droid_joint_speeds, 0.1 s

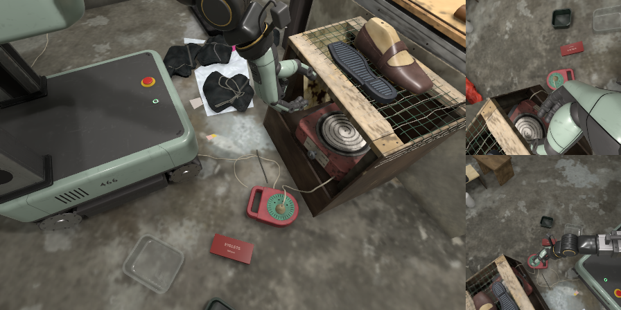R joints 45 73 25 26 11 -41 122, 494 -375 482, 90 -11 -41, -43 -33 -84, 36, tips 15 21 124, 23 72 125, 6 72 125, -10 40 66. Torso joints 275. Camera 215 -644 825, 21 47 -86, 91 -41 -1

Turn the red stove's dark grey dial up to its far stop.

[0.00, 0.00, 0.000, 0.000, 0.00, 0.00, 0.00, 0.63, 0.000, 0.000, 0.000, 0.000, 0.000, 0.000, 0.000, 0.000, 0.000, 0.000, 0.000, 0.000, 0.000]
